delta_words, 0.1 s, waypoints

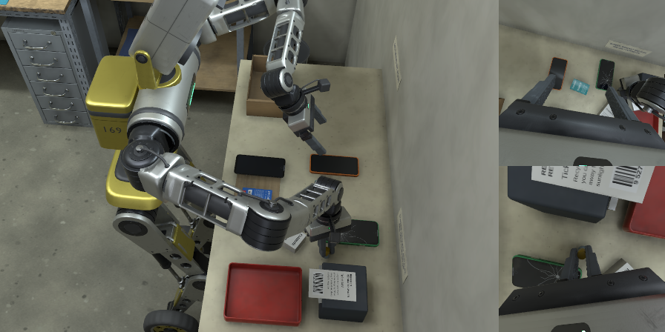R 210 1252 679, 8 97 -24, -94 0 -33, 15. L 188 1037 895, 58 82 -6, -9 0 -100, 95. Base. Camera 1286, 0 79 61, 100 0 0

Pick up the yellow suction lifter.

R right 45 up 17 away 30 cw 6 close 15 L left 8 down 46 near 44 tipleft 1 B500500500
